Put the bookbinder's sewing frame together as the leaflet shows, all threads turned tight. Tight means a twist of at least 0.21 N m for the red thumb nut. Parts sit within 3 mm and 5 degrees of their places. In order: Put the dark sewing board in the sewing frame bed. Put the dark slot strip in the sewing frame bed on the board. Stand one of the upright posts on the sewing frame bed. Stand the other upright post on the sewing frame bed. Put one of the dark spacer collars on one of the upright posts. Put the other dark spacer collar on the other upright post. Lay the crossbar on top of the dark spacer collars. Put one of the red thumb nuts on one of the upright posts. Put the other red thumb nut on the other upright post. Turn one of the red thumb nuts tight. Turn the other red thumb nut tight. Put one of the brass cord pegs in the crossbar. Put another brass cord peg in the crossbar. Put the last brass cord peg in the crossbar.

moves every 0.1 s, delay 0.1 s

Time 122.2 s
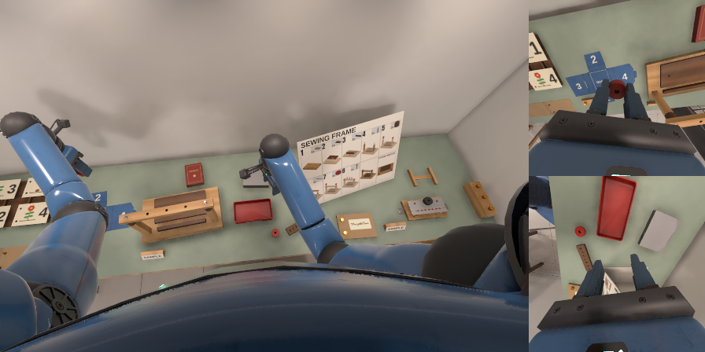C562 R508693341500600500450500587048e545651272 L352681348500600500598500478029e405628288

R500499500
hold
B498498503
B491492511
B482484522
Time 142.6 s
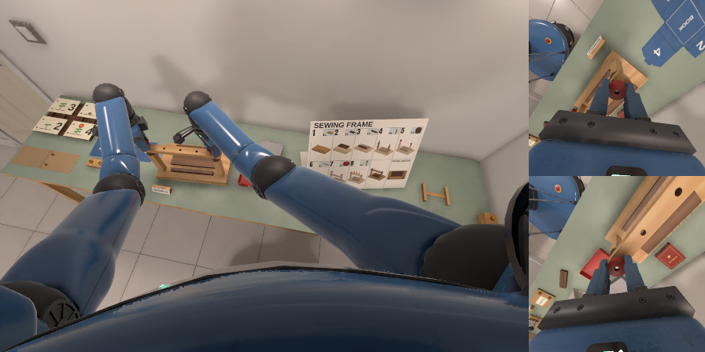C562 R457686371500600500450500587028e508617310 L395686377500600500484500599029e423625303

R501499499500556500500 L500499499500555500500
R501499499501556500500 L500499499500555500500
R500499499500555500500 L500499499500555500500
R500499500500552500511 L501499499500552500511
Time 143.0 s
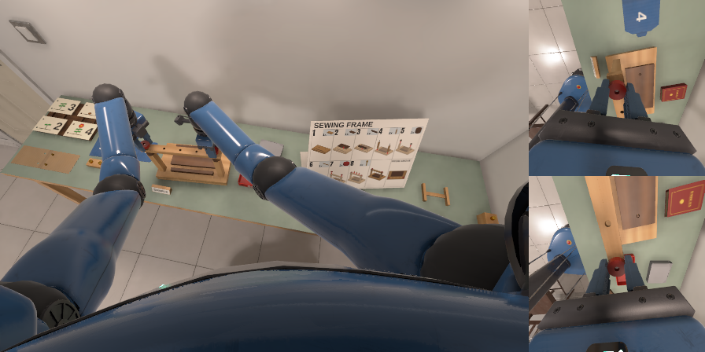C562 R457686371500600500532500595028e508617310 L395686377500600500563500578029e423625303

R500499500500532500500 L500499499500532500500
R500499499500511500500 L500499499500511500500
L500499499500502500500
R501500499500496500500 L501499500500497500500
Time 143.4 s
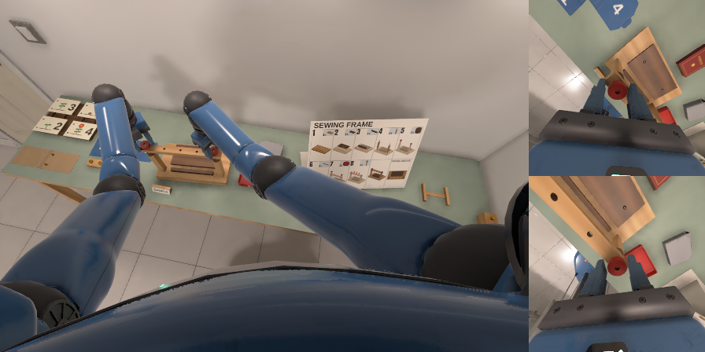C562 R457686371500600500558500582039e508617310 L395686377500600501583499556040e423625303

R501500500500476500500 L501500500500476500500
R500500500500455500500 L500500500500455500500
R500499500500447500500 L500500500500447500500
R500499499500445500500 L500500500499445500500
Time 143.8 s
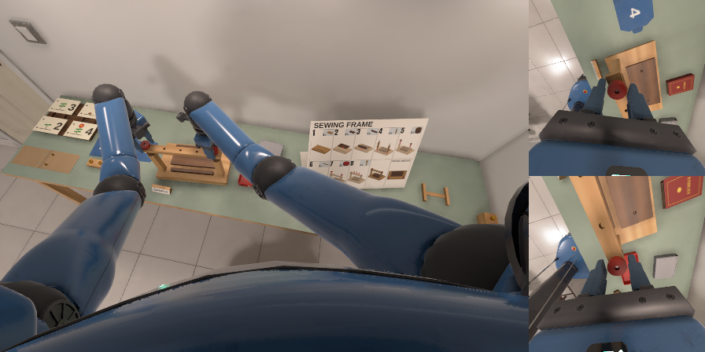C562 R457686371500600500506500600039e508617310 L395686378500600501540499592040e423625302

R500500499500444500500 L500500499499444500500
R500500499500445500500 L500499499500444500500
R500499500500445500500 L500499500500445500500
R500499500500445500500 L500499500500445500500
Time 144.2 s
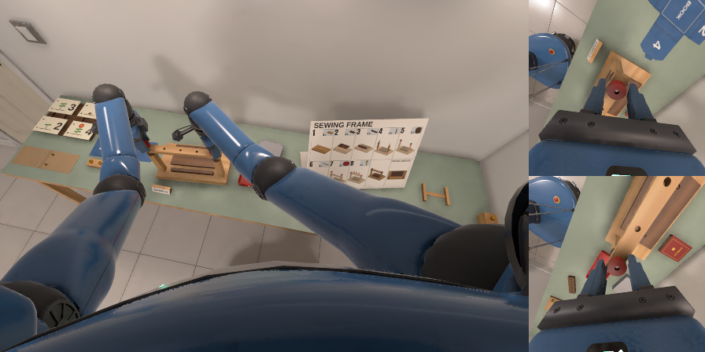C562 R457686371500600500429500571039e508617310 L395686378500600500458500591040e423625303

R500499500500444500500 L500499500500444500500
R501500500500444500500 L500500500500444500500
R501500499500445500500 L500500500500445500500
R500500499500445500500 L500499500500445500500
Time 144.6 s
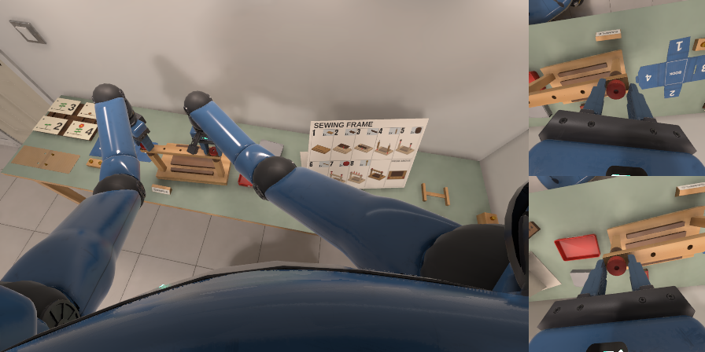C562 R457686371500600500400500504039e508617310 L395686378500600500408500538040e423625303

R500499500500445499500 L500499499500445499500
R500499500500444499500 L500499499500445499500
R500500500500444500500 L500500500499445500500
R501500500500445500500 L500500500499444500500
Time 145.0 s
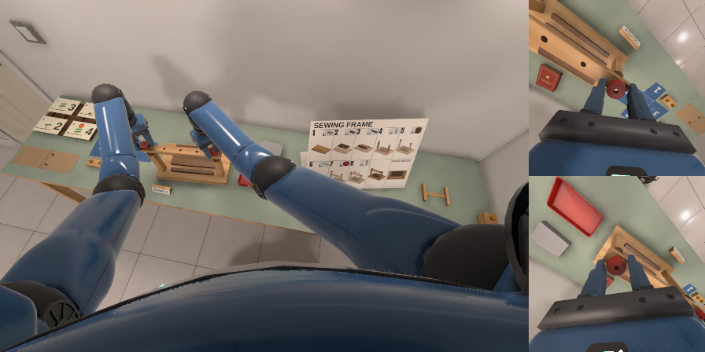C562 R457686371500600500439500421039e508617310 L395686378500600500415500448040e423625303

R501500500500445500500 L501499500500444500500
R500500500500445500500 L501499500500445500500
R500499500500444500500 L500500500500445500500
R500499500500444500500 L500500499500445500500
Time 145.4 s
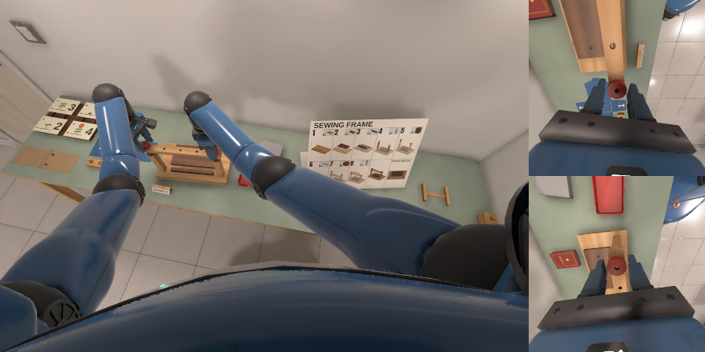C562 R457686371500600500519500402039e508617310 L395686378501600500483500401040e423625303

R500500499500445500500 L500500499500444500500
R500500499500445500500 L500499500500444500500
R500500500500444500500 L500499500500445500500
R500499500500445500500 L500499500500445500500
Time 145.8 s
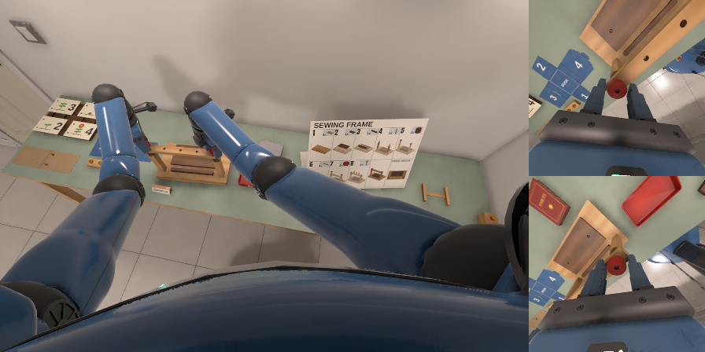C562 R457686371500600500580500440039e508617310 L395686378500600500554500416040e423625303

R500499500500445500500 L500500499500444500500
R500500500501448500479 L500500499500448500479
R500500500501468500500 L501500500500468500500
R500500499500489500500 L501500500500489500500
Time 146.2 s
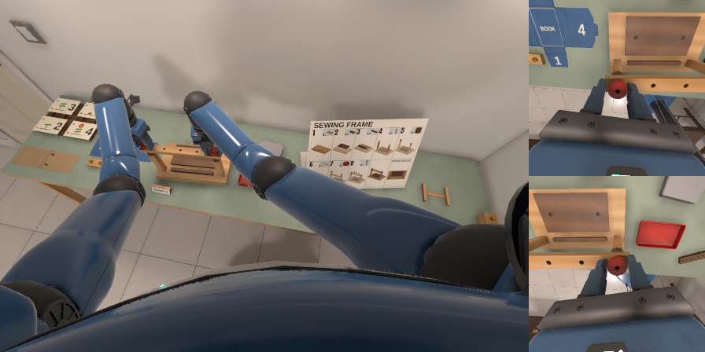C562 R457686371500600501599500515039e508618310 L395686378500600501598500480040e423625303

R500499500
hold
hold
hold
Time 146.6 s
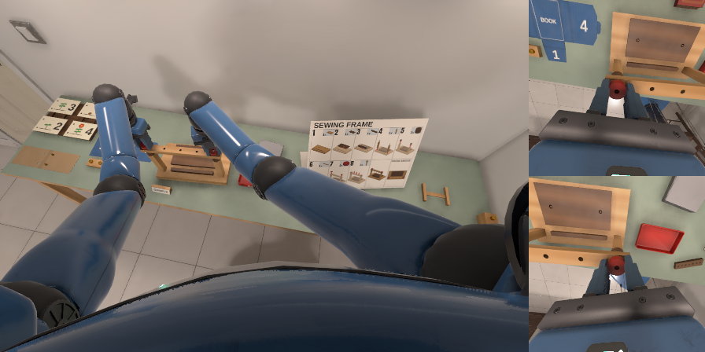C562 R457686371500600500599500517028e508617310 L395686378500600501598500482029e423625303

hold
R500499500500523500500 L500499499500524500500
R500499499500547500500 L500499499500547500500
R501499499500555500500 L500500500500554500500
R501499499500555500500 L500500500500555500500
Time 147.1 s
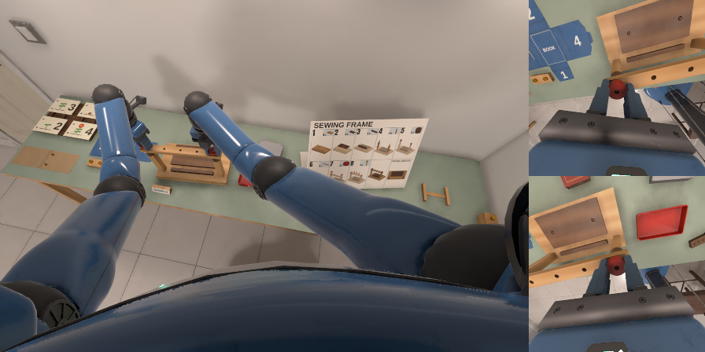C562 R457686371500600500593500462028e508618310 L395686377501600501574500432029e423625302

R500499500500556500500 L500499499500556500500
R500499500500556500500 L500499499500556500500
R500499499500555500500 L499499500500556500500
R500499499500555500500 L500499500500555500500
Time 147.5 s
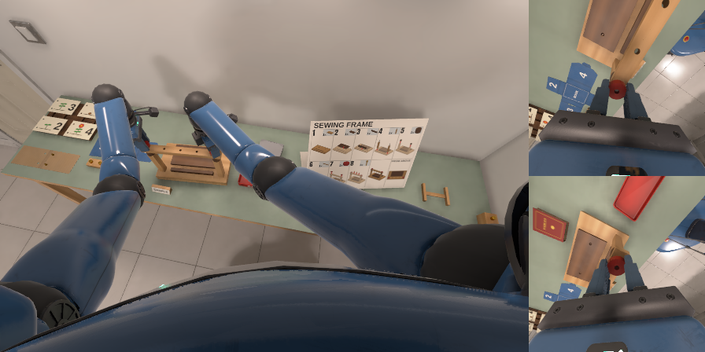C562 R457686371500600500533500406028e508618309 L395686377501600500498500400029e423625303

R500499499500556500500 L500499500500555500500
R500499499500556500500 L500499500501556501500
R500499499500555500500 L500499500501556500500
R500499500500555500500 L500500500501555500500
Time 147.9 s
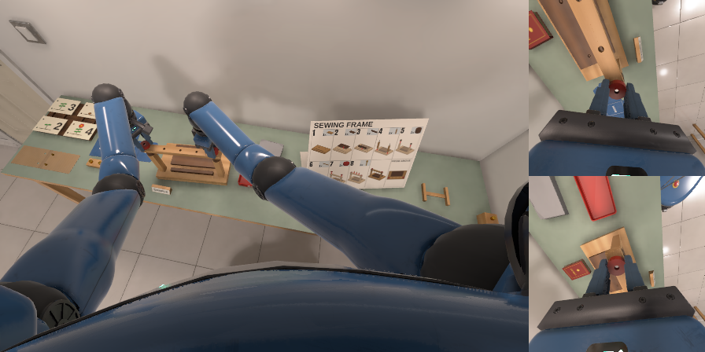C562 R457686371500600500451501413028e508617310 L395686377501600500424501435029e423624303

R500499500500556501500 L500500500501555501500
R500499499500556501500 L500500500501556501500
R500499499500555500500 L500500500501556500500
R500499500500555500500 L500499500501555500500
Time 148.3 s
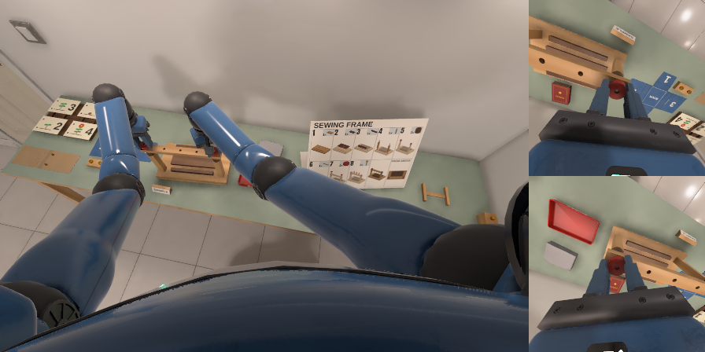C562 R457686371500600500402500478028e508617310 L395686377501600500401501514029e423624303

R500499500500556501500 L500500500501555500500
R500499500500556501500 L500500500501556500500
R500499500500555500500 L500499500501556500500
R499499500500556500500 L501499500501556500500
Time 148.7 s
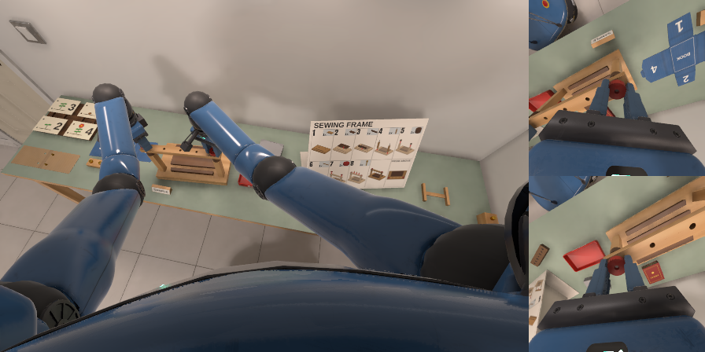C562 R457686371500600500419500559028e508617310 L395686377500600500445500583029e423625303

R500499500500556500500 L500499500501555500500
R500499500501555500500 L500499500501555500500
R500499500501556500500 L500499500501556500500
R500499500501556500500 L501500500501556500500
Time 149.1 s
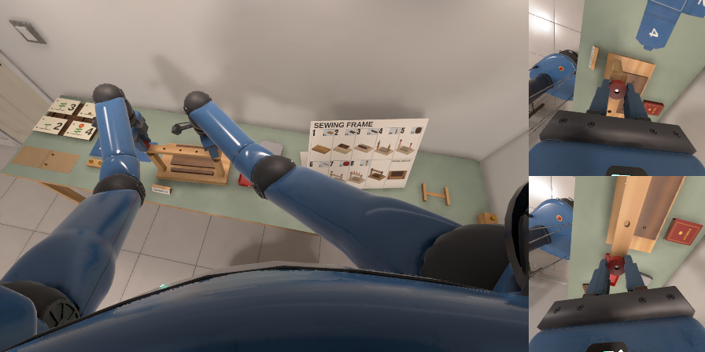C562 R457686371500600500491500600028e508617310 L395686377500600500526500597029e423625303

R500499500501555500500 L501500499501556500500
R500499500501551500511 L500500499501552500511
R500499500500532500500 L500499500500532500500
R500499500500512500500
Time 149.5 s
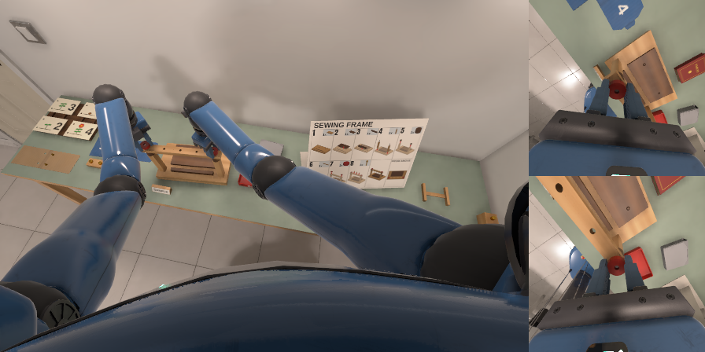C562 R457686371500600500556500583028e508617310 L395686378500600500582500557030e423625303

hold
R501500499 L500500499
hold
R500500499500496500500 L500500499500496500500
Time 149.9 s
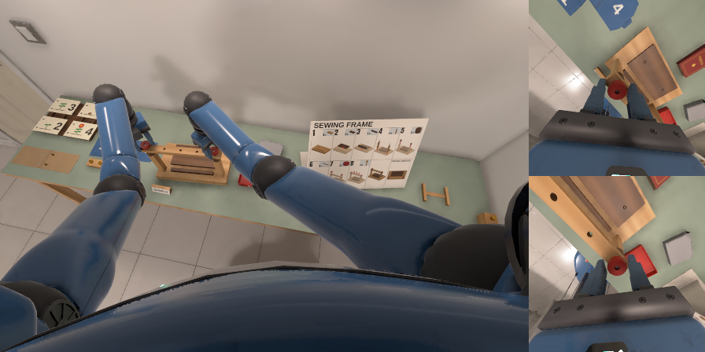C562 R457686371500600500558500582039e508617310 L395686378500600500582500557040e423625303

R500500500500476500500 L500500500500477500500
R500500500500455500500 L500499500500456499500
R500499500500447500500 L500499500500447500500
R500499499500445500500 L500499500500445500500
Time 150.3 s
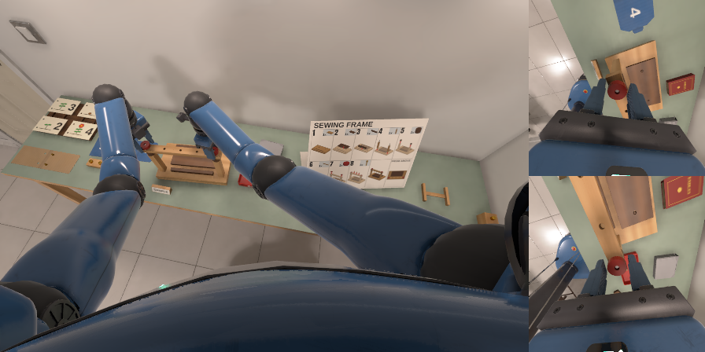C562 R457686371500600500516500599039e508617310 L394686377500600500550499587040e423625303

R500500499500444500500 L501500500500444500500
R501500499500445500500 L501500499500444500500
R501499500500445500500 L500499500499445500500
R501500500500444500500 L500499500499445500500
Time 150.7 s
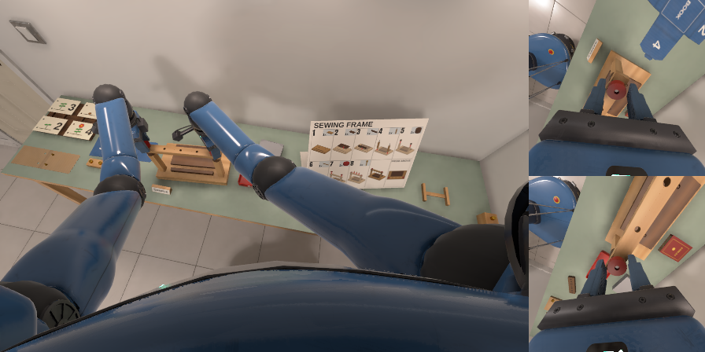C562 R457686371500600500429500571039e508617310 L395686378500600500458500591040e423625303

R500500500500444500500 L500500500500444500500
R500500499500445500500 L500500500500445500500
R500499499500445500500 L500499500500445500500
R500499500500444500500 L500499499500444500500
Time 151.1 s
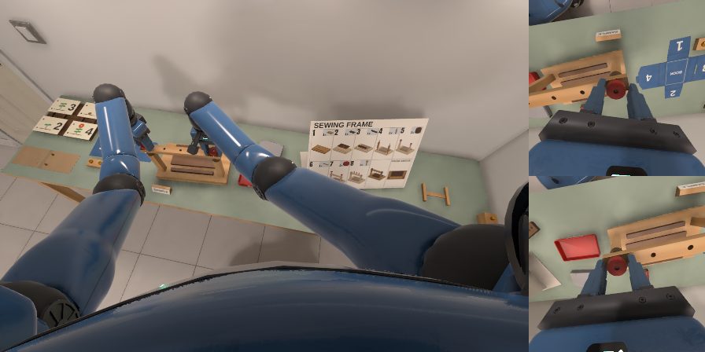C562 R457687371500600500400500494039e508618310 L395686378500600500404500529040e423624303

R500499500500444500500 L500500499500444500500
R501500500500445499500 L500500500500445500500
R501500500500445499500 L500499500500445499500
R500499500500445500500 L500499500500445499500
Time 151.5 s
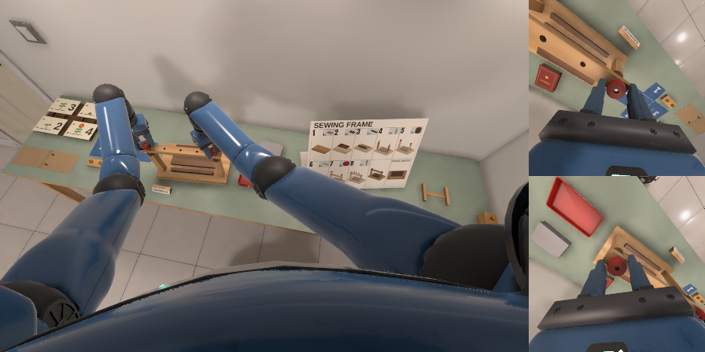C562 R457686371500600500439500421039e508617310 L395686378501600500415501448040e423625303

R500500499500445500500 L500500500500444500500
R500500499500444500500 L500500500500444500500
R500499500500444500500 L501499499499445500500
R500499500500445500500 L500499499499445500500
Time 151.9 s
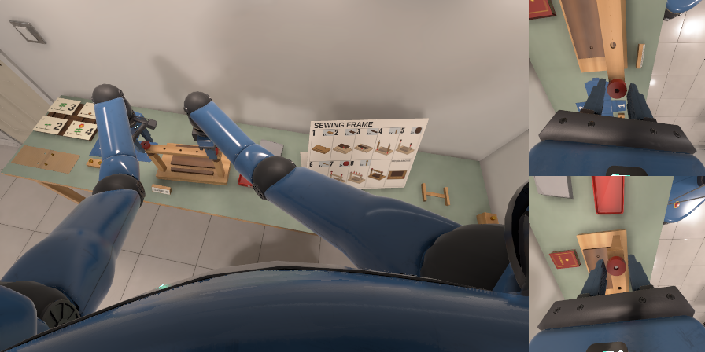C562 R457686371500600500519500402039e508617310 L395686378501600500483500401040e423625303

R500500500500445500500 L500500500500444500500
R500500500500445500500 L500500500500444500500
R500500500500444500500 L500499499500445500500
R500500500500444500500 L500499499500445500500
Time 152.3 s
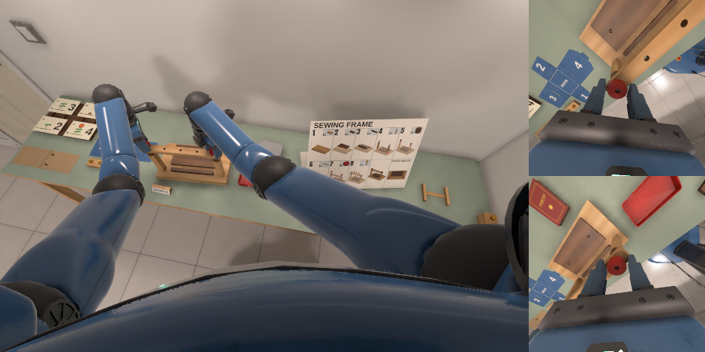C562 R457686371500600500580500440039e508617310 L395686378501600500554500416040e423625303

R500499500500445500500 L500500500500444500500
R500499500500449500479 L501500500500448500479
R500500500500468500500 L501500500500468500500
R500500500501488500500
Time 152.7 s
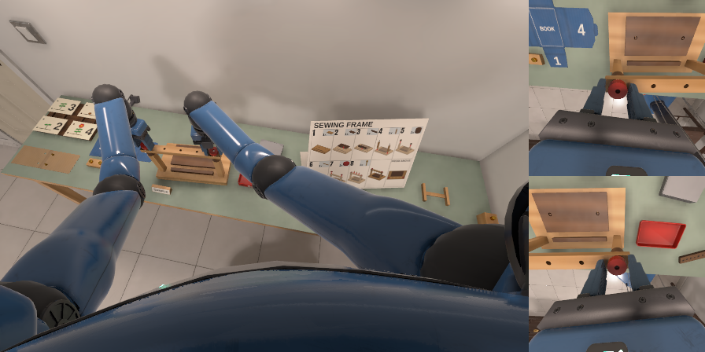C562 R457687371500600500599500515031e508617310 L395686378500600501598500480039e423625303

hold
hold
R500499500500501500500
hold
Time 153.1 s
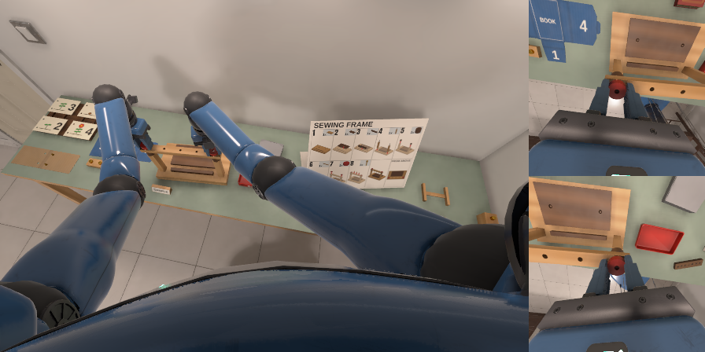C562 R457686371500600500599500517028e508617310 L395686378500600501598500481029e423625303

hold
R501499500500523500500 L500499499500523500500
R501499499500547500500 L500499499500547500500
R500499499500555500500 L500499500500555500500
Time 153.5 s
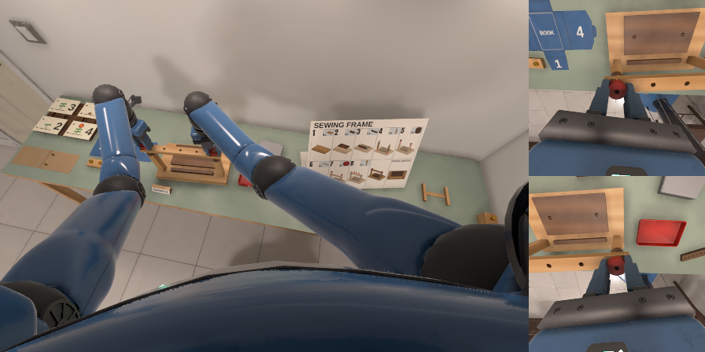C562 R457686371500600500598500482028e508617310 L395686377501600501586500449029e423625302

R500499499500555500500 L500499500500555500500
R500499499500555500500 L500499499500555500500
R500499499500556500500 L500499499501556500500
R500499499500556500500 L500499500501556500500
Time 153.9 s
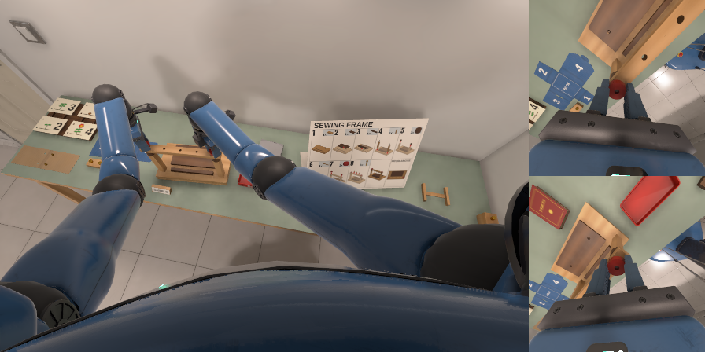C562 R457687371500600500552500415028e508617310 L395686377501600500519500402029e423625302

R500499499500555500500 L500499500500555500500
R500499500500555500500 L500499500500555501500
R500499500500556500500 L500499500501556500500
R501499499500556500500 L500499500501556500500
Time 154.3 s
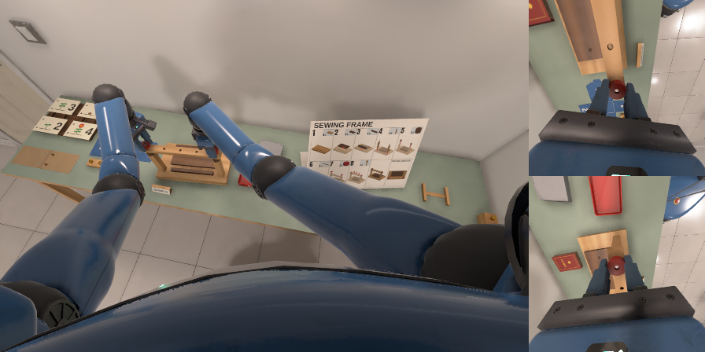C562 R457687371500600500471500404028e507617310 L395686377501600500439500421029e423624303

R501499499500556500500 L500499500501556500500
R500499499500556500500 L500499500501556500500
R500499499500555500500 L500499500501555500500
R500500499500555500500 L500499500501555500500
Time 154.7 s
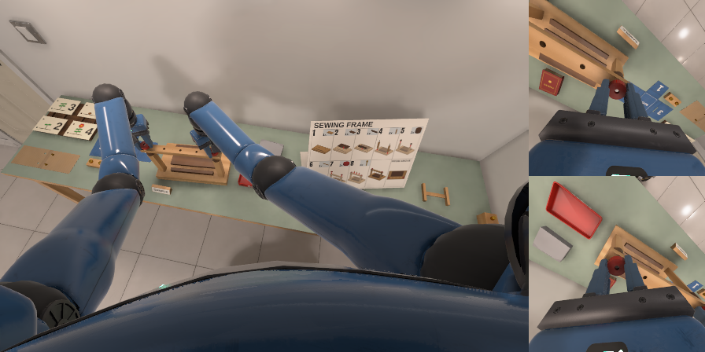C562 R457687371500600500409500458028e508617310 L395687377501600499400501493029e423624303

R500500500500556500500 L501499500501556500500
R500500500500556500500 L501499500501556500500
R500499499500555500500 L500499500501555500500
R500499499500556500500 L500499500501556500500
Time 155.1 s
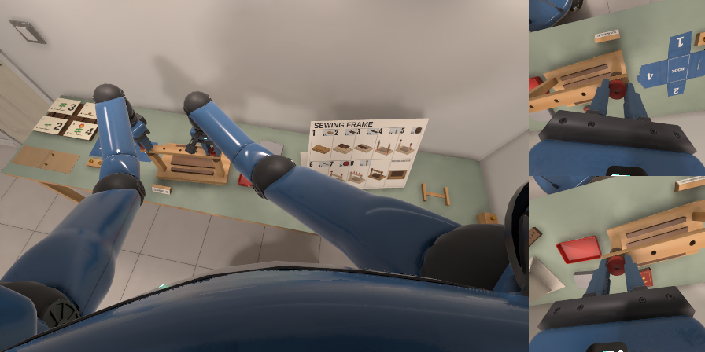C562 R457687371500600500409500540028e508617310 L395687378500600500428500570029e423624303

R500499500500556500500 L500499500501556500500
R500499500500555500500 L501499499501555500500
R500499500500555500500 L501499499501555500500
R501499499500556500500 L500499500501555500500
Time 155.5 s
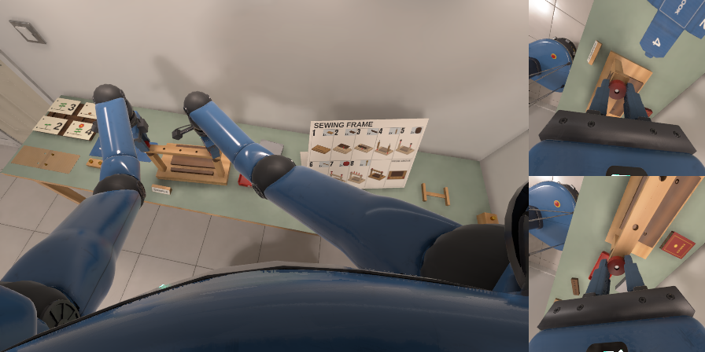C562 R457687371500600500470500595028e508617310 L395687377500600500505500600029e424625303

R501499499501556500500 L500499500500556500500
R500499500500555500500 L500499500500556500500
R500499500500551500511 L500499499501552500511
R500499499500532500500 L500499499500532500500
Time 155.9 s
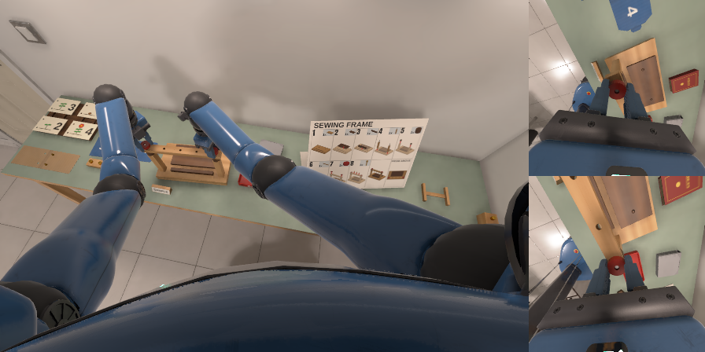C562 R457687371500600500549500587028e508617310 L395687377500600501577500564029e423625302

R500499499500512500500 L500499499500511500500
hold
hold
hold
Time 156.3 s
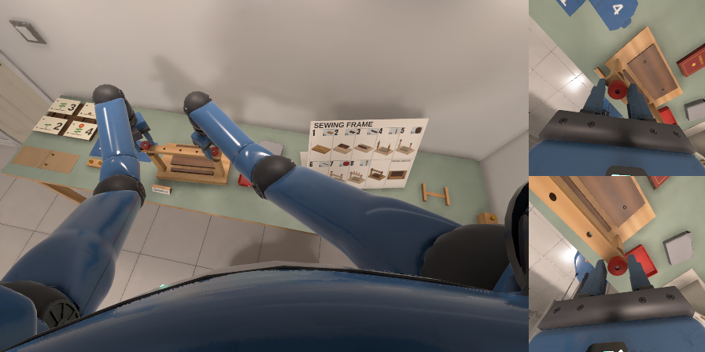C562 R457687371500600500558500581039e508617310 L395686378500600501583500556040e423625303

R500500500500495500500 L501500500500496500500
R500500500500476500500 L501500500500476500500
R500500500500455500500 L500500500500455500500
R501500500500446500500 L500500500500446500500
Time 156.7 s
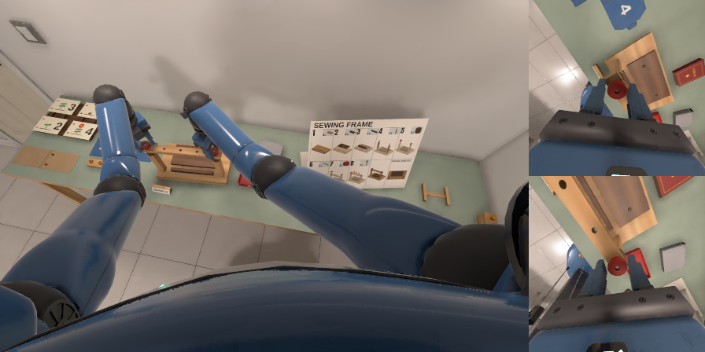C562 R457687371500600500526500597039e508617310 L395687377500600501558500581040e423625302

R500499499500444500500 L500499500500444500500
R500499499500444500500 L500499500499444500500
R500500499500444500500 L500499500499444499500
R501500500500443500500 L500500500500443500500
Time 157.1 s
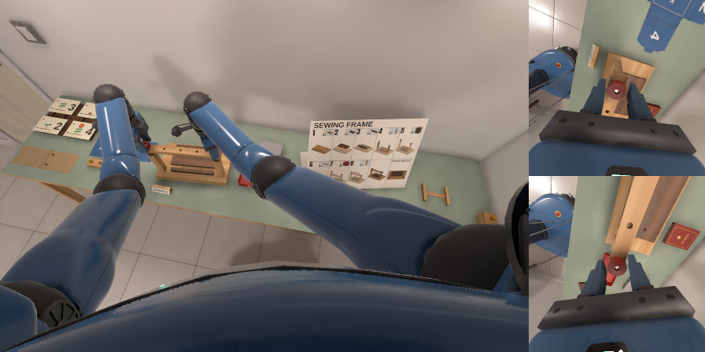C562 R457687371500600500444500583039e508617310 L395686378500600500477500597040e423624303

R501500500500443500500 L500500499500443500500
R500500499500444500500 L501499499500444500500
R500500499500444500500 L500499500500444500500
R500499500500444500500 L500500500500444500500
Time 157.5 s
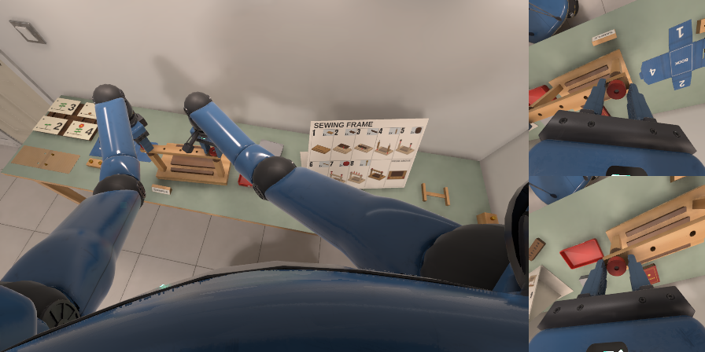C562 R457687371500600500401500512039e508618310 L395687378500600500411500546040e423625303

R501499500500444500500 L500500500500444500500
R501499500500444500500 L500500500499444500500
R500500500500444499500 L500499500499444499500
R500500500500444499500 L500499500500444500500
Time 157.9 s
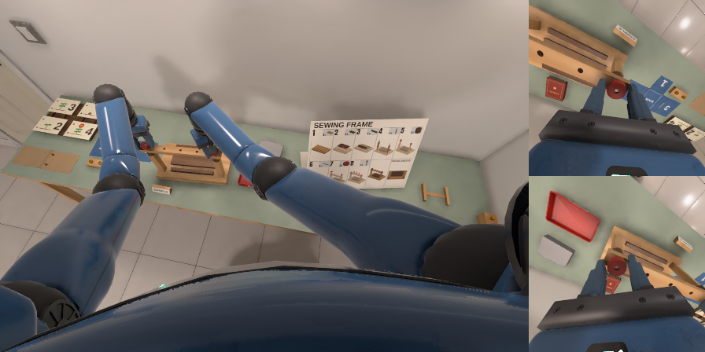C562 R457687371500600500426500433039e508617310 L395687378501600500407500463040e423624303

R500500499500444500500 L500500499500443500500
R500499499500444500500 L500500499500443500500
R501499500500444500500 L500499499500444500500
R500499500500443500500 L500499500500444500500
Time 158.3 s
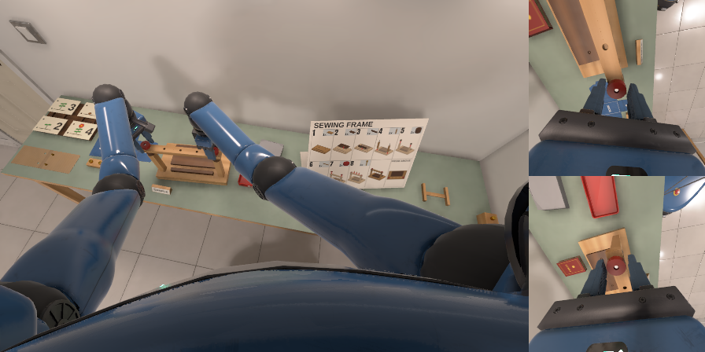C562 R457687371500600500502500400039e508617310 L395687378501600500467500406040e423625303

R500500500500443500500 L500500500500444500500
R500500500500444500500 L500500500500444500500
R500500500500448500479 L501500500500448500479
R500500500500468500500 L501499500500468500500
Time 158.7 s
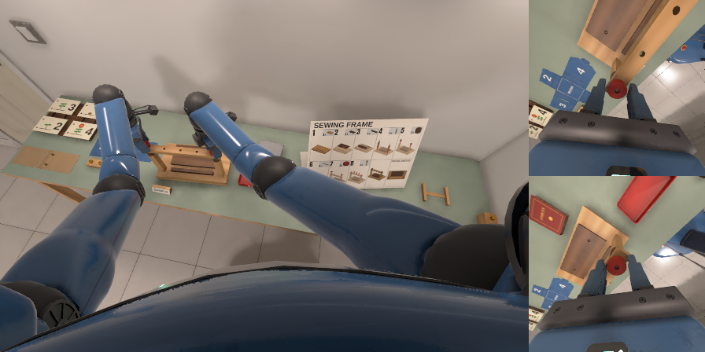C562 R457687371500600500569500428039e508617310 L394687378500600500540500408040e423625303

R500499500500489500500 L500499499500489500500
L500499499500498500500
hold
hold
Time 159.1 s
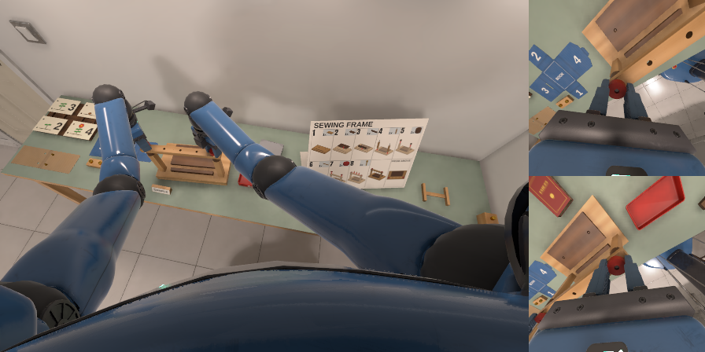C562 R457687371500600500582500442028e508617310 L395687377500600500557500417029e423625303

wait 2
R500499500501524500500 L500500500500524500500
R500500499501548500500 L500500500500549500500
R500500500500556500500 L500500500500557500500
R500500500500557500500 L500500500500557500500
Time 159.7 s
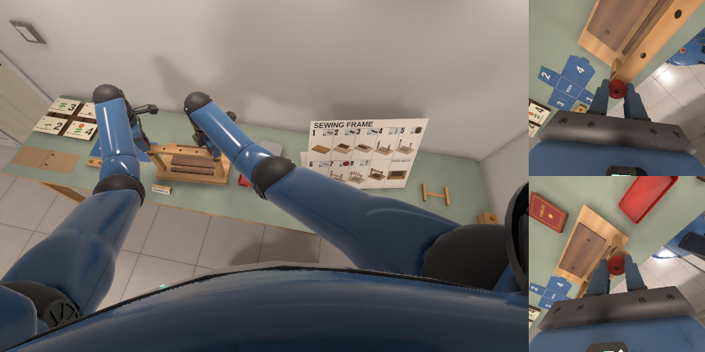C562 R457687371500600500547500412028e508617310 L395687378500600500513500401029e423625303

R501500500500558500500 L500500500500557500500
R501500499500558500500 L500500499500557500500
R500500499500557500500 L500500499500558500500
R500499499500557500500 L500500500500558500500
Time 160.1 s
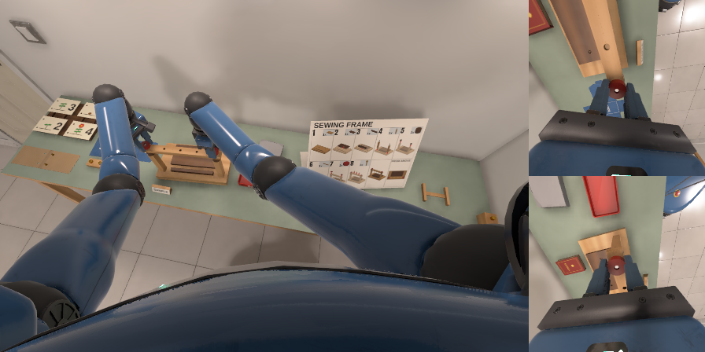C562 R457687371500600500462500407028e508617310 L395687378501600500432501426029e423625303

R500499499500558500500 L500500500500557500500
R500500500500558500500 L500500499500557500500
R500500500499557500500 L500500499501558500500
R500500500499557500500 L500500500501558500500
